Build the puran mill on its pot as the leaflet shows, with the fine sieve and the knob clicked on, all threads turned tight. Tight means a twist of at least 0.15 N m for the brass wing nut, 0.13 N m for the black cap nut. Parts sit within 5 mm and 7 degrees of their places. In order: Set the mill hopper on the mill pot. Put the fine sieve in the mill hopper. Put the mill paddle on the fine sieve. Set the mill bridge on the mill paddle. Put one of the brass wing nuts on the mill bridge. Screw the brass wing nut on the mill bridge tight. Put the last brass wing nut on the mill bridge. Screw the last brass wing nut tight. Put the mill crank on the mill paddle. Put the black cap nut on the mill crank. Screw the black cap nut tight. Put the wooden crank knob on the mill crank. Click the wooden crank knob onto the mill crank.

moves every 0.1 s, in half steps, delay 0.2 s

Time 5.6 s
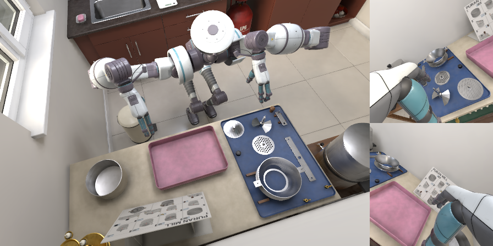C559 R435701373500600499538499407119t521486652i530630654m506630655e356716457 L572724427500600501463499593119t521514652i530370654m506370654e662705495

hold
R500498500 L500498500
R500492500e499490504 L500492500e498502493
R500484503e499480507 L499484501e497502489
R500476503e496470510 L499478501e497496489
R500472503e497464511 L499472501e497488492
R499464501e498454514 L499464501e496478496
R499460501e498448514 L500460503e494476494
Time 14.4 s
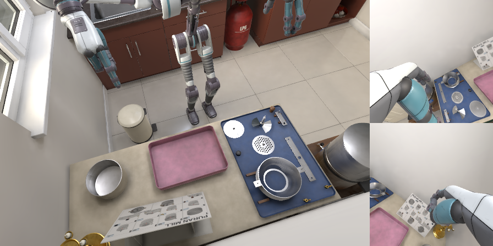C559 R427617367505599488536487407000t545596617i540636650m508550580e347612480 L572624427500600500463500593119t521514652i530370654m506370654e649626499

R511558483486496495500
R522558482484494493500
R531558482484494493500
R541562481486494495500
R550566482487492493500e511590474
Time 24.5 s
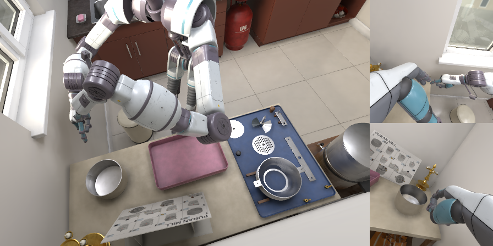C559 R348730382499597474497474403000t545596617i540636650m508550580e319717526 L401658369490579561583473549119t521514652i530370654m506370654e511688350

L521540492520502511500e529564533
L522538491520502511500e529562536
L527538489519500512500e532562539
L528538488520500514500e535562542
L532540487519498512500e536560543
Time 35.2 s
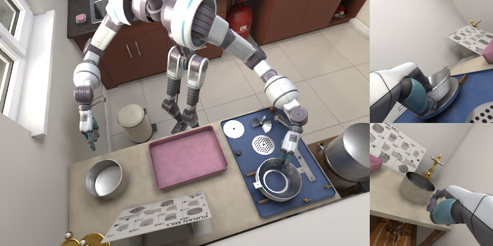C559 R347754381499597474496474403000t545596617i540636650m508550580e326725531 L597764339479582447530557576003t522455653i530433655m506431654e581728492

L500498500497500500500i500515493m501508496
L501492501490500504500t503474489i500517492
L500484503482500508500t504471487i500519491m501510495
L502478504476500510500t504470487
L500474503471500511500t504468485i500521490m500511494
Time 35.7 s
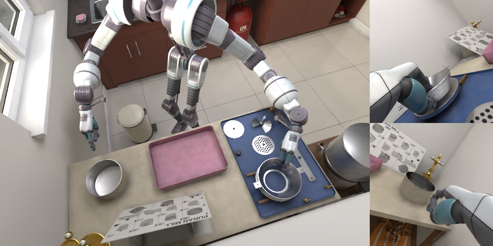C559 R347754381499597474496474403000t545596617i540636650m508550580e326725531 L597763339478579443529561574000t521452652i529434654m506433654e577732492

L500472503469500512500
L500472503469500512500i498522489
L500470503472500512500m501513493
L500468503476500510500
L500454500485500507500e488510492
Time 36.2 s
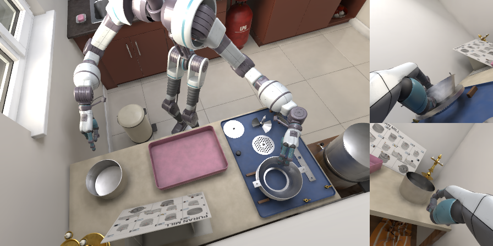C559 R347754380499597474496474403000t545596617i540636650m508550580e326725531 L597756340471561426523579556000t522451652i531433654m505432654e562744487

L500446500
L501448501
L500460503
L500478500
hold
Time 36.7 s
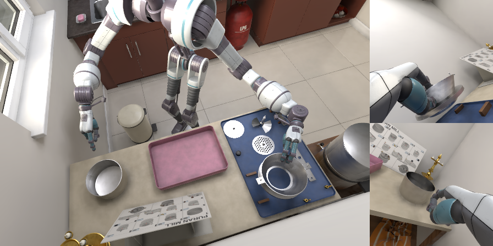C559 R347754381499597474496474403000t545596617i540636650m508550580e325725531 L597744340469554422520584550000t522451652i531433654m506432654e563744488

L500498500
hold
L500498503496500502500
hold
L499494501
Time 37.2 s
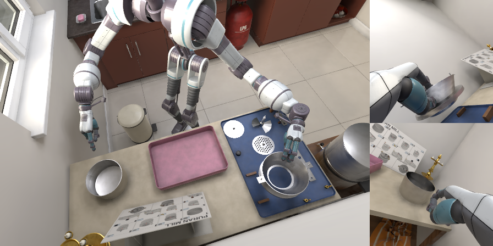C559 R347754380499597474496474403000t545596617i540636650m508550580e326725531 L597743340469553421520585550000t522451652i531433654m506432654e563744488

L497480500t504470486m501514492
L492462500497502500500
L472440498497506500500e523484511
L446428496497512500500e527478512
L421430493497518500500e523482508
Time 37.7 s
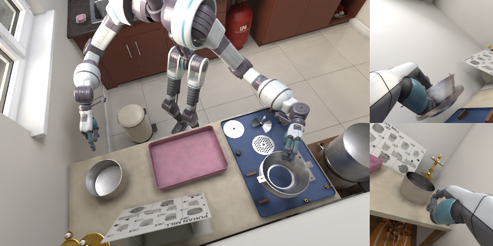C559 R347754380499597474496474403000t545596617i540636650m508550580e325725531 L596738340468553421520585549000t522451652i531433654m506432654e565742489

L404440494497520500500e514490500
L395454491499522501500e510496496
L389462488499522501500e507498487
L389470488497522500500e505500483
L388476490497522500500e504502479
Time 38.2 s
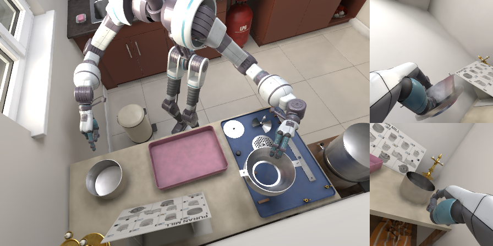C559 R347754380499597474496474403000t545596617i540636650m508550580e325725531 L570723337456554429529584546000t522451652i531433654m506432654e571738490

L387480491499522501500e502506474
L385480490497522503500
L385484490499522501500
L384486489499524501500
L384488489499524501500e512500456
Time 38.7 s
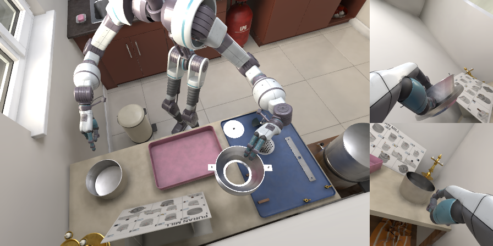C559 R347754381499597474496474403000t545596617i540636650m508550580e325725531 L544719335445554437537584540000t522451652i531433654m506432654e572738484

L385490490499522501500e510500452
L387490489499522501500m501515492e506502448
L387492489497522500500e497508439
L384492489497522500500e496508435
L384496489499522501500e494508431
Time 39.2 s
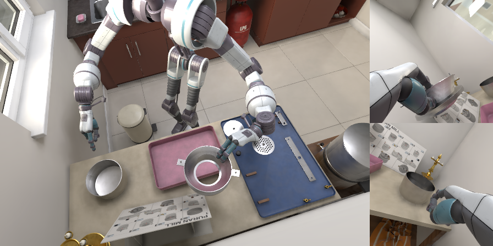C559 R347754381498597474496474403000t545596617i540636650m508550580e326725531 L514717332434555449545583533000t522451652i531433654m505432654e575738471

L384496489499522501500e491508425
L385496487499522501500e487508421
L385498487499522501500e480510417
L385498487499522501500e474510414
L382500487500520500500e468510414
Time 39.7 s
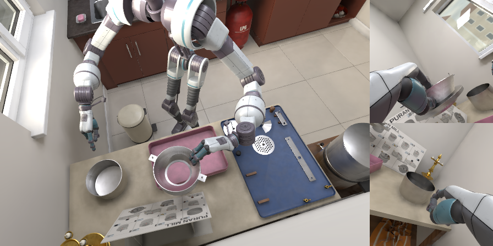C559 R347754380498597474496474403000t545596617i540636650m508550580e325725531 L481716329425556464551583522000t522451652i531433654m505432654e575739452

L382500487499520501500
L382502487499522501500t504470487m502515491
L384504489499522501500
L382504487499522501500
L382506487499522501500
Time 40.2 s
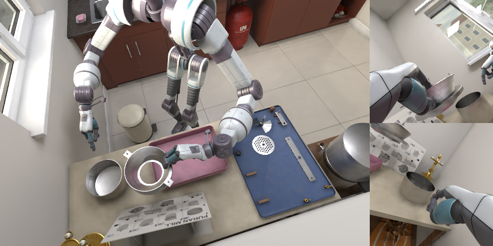C559 R347754381498597474496474403000t545596617i540636650m508550580e325725531 L454717327421557478556582513000t522451652i531433654m506432654e565740429

L382510487500522500500e429504415
L382512487500520500500
L384518486499520501500
L385522487499522501500
L387530489499522501500
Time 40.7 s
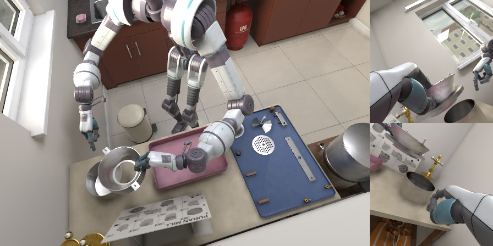C559 R347754380498597474496474403000t545596617i540636650m508550580e325725531 L425720324419558493558581503000t522451652i531433654m507432654e547742408

L392540488499520501500
L412556491499514501500
L436562494500510500500
L469554498e466506498
L489536500
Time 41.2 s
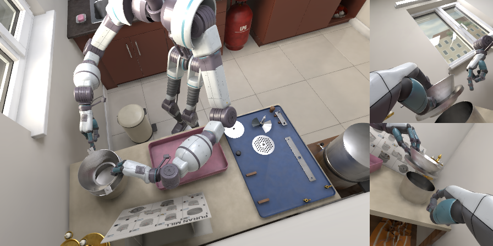C559 R347755380499597474496474403000t545596617i540636650m508550580e325725531 L399732322419558506558581493000t522451652i531433654m507432654e523743398

L503516500
hold
hold
L500496500500500503500
hold
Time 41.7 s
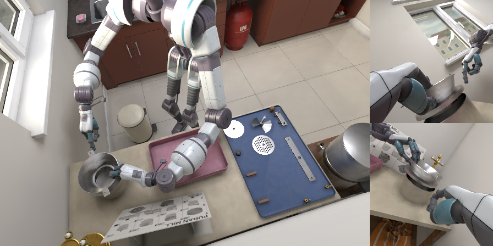C559 R347754380499597474496474403000t545596617i540636650m508550580e325725531 L397739322420559507558581492000t522451652i531433654m507432654e522744398

L499498499502500504500
L496502499
L492506500502500504500
L487508502500500506500
L489512500
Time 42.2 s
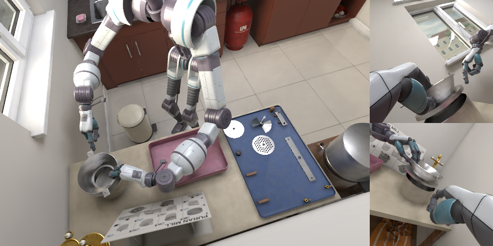C559 R347754381499597474496474403000t545596617i540636650m508550580e325725531 L396739321419558507558581493000t522451652i531433654m507432654e521744399

L494518500
L500522500
L501524501
L501520501
L501516501
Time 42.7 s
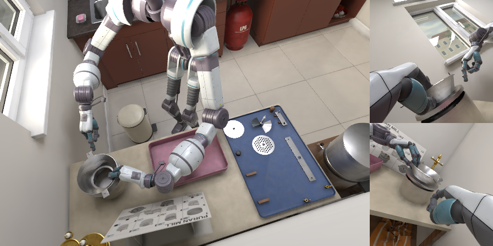C559 R347754380499597474496474403000t545596617i540636650m508550580e325725531 L394744321418557507557582493000t522451652i531433654m507432654e518746400

L501510501
L501508501t504471487m500516490
L500504500
hold
hold
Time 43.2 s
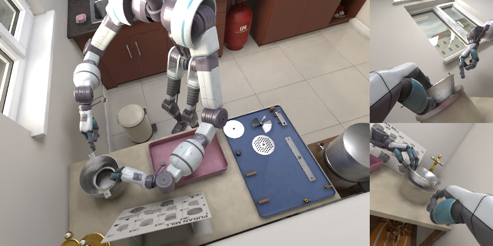C559 R347754380499597474496474403000t545596617i540636650m508550580e325725531 L394748322418557507557582493000t523451652i531433654m508432654e517746401

Lt504472488i498522490m499515491
L500502500501500501500t502486495i499511496m499507496
Lt501500500i501500500m500501500
Lt500501500i503500500m501500500
Li501500500m501500500
Lt499501500i500500499m500500499
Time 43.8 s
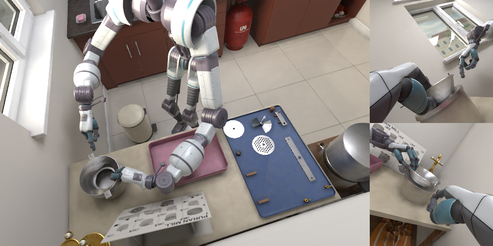C559 R347754381499597474496474403000t545596617i540636650m508550580e326725531 L394748321418557508557582493000t523452652i530431655m508431655e517746401

Lt499502500i500500499m500499499
Lt499507500i500495499m500495499
Lt499510501i500494499m499494499
L500500500t498512502i499494500m498495500
Lt498512503i499497501
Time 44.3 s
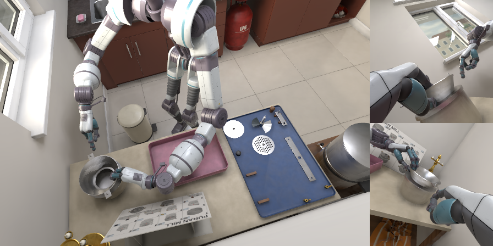C559 R347754381499597474496474403000t545596617i540636650m508550580e326725531 L394748322418556508556583493006t523453651i531427654m509427654e517747401

L506496500t498513503i499500501m498500501
L514486497t498513503
L524472495t498513502
L530458495
L540446499499500499500t500501500
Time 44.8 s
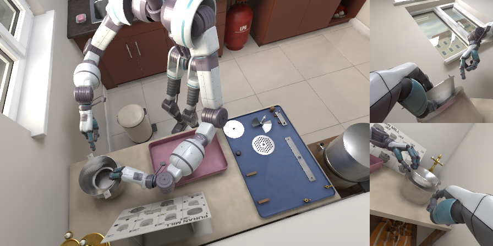C559 R347755381499597474496474403000t545596617i540636650m508550580e326725531 L396745321418557508556582493021t520465654i530424655m506424655e519746401

L554440504500500497500t501494500e561480491
L572442514498500493500t501492500
L588444523498498487500t501494499
L598456536498498484500
L601464541500498483500
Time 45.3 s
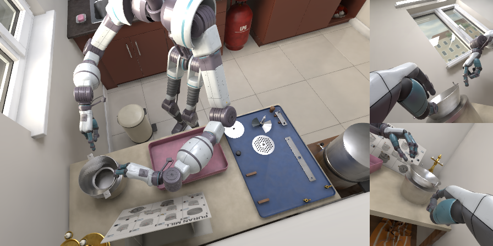C559 R347754381499597474496474404000t545596617i540636650m508550580e326725531 L409732323420560507559580493018t521462654i530424655m506424655e536741400

L603472546500498483500
L602478547500498483500
L602484550500500483500e613448536
L603486551501500482500e610444538
L602488553501498482500e603442546
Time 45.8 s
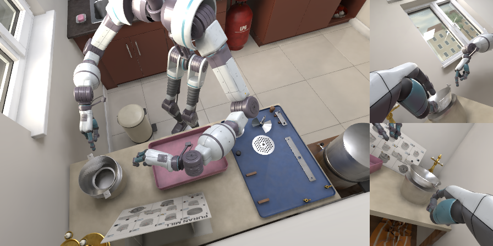C559 R347754381499597474496474404000t545596617i540636650m508550580e325725531 L435724334430572504571570494016t521460653i530424655m506424655e565731408

L600492554501498482500
L600494554498500482500
L603498554500500480500
L603500554500498480500
L602500556501498482500
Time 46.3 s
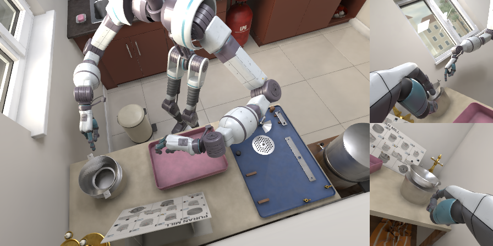C559 R347754381499597474496474404000t545596617i540636650m508550580e325725531 L460722348443582502582557494016t521460653i530424655m506424655e588717423

L600502557501498482500
L602504556502498480500
L602506556501498479500
L602508556501500479500
L600510557501498482500
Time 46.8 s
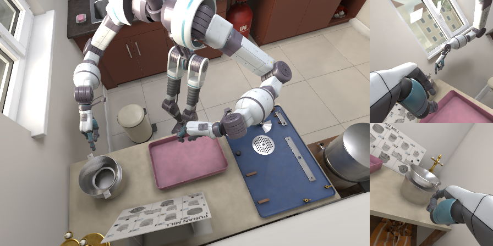C559 R347754381499597474496474404000t545596617i540636650m508550580e325725531 L486723363457590501590543496016t521460653i530424655m506424655e600710446

L600512557501498482500e522472593
L600516557502498480500e519472593
L599520556501498479500e513472590
L600526554501498479500
L599530556502498480500
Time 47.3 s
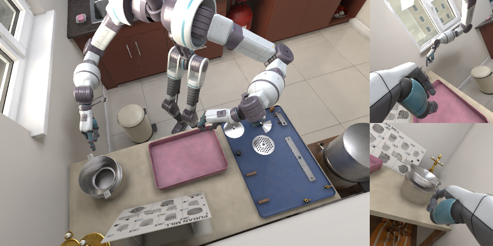C559 R347754381499597474496474404000t545596617i540636650m508550580e325725531 L511725377472596500596528498016t521460653i530424655m506424655e604705470

L597538554502498480500
L593548553502498480500
L586560549501498479500
L576574545502498480500
L560584535501498482500
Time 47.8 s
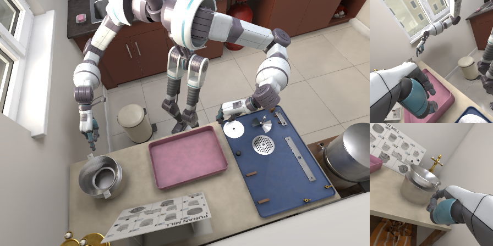C559 R347754381499597474496474404000t545596617i540636650m508550580e325725531 L535734391488599500599512500016t521460653i530424655m506424655e603699492

L540590525501498487500
L523576514500500492500
L509554505
L501530501500500497500
hold
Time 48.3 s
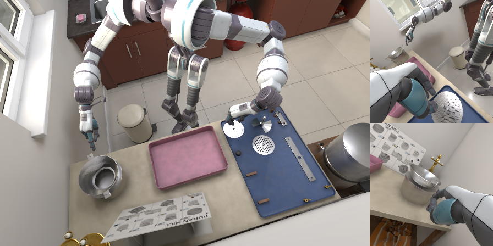C559 R347754381499597474496474403000t545596617i540636650m508550580e325725531 L547754398499600500600501501016t521460653i530424655m506424655e600700501

hold
hold
hold
L499514501t500502500i500497500m500497500
L497530503t500505500i500494500m500494500
